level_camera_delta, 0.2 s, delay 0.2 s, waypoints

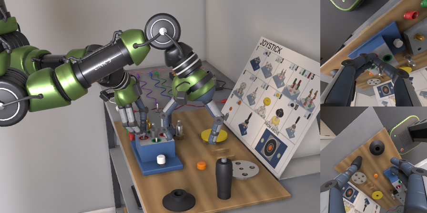R 45 420 866, -7 100 2, -96 -7 29, 76, tips 0 -47 146, 12 46 147, -12 46 147. L -80 503 1087, 26 97 -3, 45 -9 89, 0, tips 0 8 145, 12 -3 145, -12 -9 147. Base. Camera 601, -2 37 93, 100 6 0

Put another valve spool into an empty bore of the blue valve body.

R500500500500500500501t500500500i500500500m500500500 L500503500500500499500t500497498i500501500m500507497 B501500500
